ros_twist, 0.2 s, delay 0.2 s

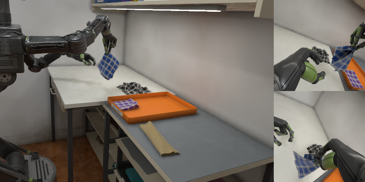R 598 -49 1084, 2 0 -100, 73 69 2, 0, tips 14 34 125, 24 47 124, 8 50 125, -10 43 56, -22 42 51. L 521 77 981, 28 -84 -46, -95 -31 -3, 30, tips 15 -24 124, 23 -70 125, 7 -70 125, -10 -40 66, -21 -39 60. Base. Camera 93 -1503 1318, 43 85 -30, 90 -43 7

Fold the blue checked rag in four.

right_twist: {linear: {x: 0.000, y: 0.000, z: 0.000}, angular: {x: 0.00, y: 0.00, z: 0.00}}
right_gripper: {position: 0.000}
right_thumb: {thumb_x: 0.000, thumb_y: 0.000, thumb_z: 0.000}
right_index: {index_x: 0.000, index_y: 0.000, index_z: 0.000}
right_middle: {middle_x: 0.000, middle_y: 0.000, middle_z: 0.000}
right_ring: {ring_x: 0.000, ring_y: 0.000, ring_z: 0.000}
right_little: {little_x: 0.000, little_y: 0.000, little_z: 0.000}
left_twist: {linear: {x: 0.028, y: -0.028, z: 0.011}, angular: {x: 0.11, y: 0.06, z: -0.28}}
left_gripper: {position: 0.032}
left_thumb: {thumb_x: 0.000, thumb_y: 0.000, thumb_z: 0.000}
left_index: {index_x: 0.000, index_y: 0.000, index_z: 0.000}
left_middle: {middle_x: 0.000, middle_y: 0.000, middle_z: 0.000}
left_ring: {ring_x: 0.000, ring_y: 0.000, ring_z: 0.000}
left_little: {little_x: 0.000, little_y: 0.000, little_z: 0.000}
cmd_vel: {linear: {x: 0.000, y: 0.000}, angular: {z: 0.00}}
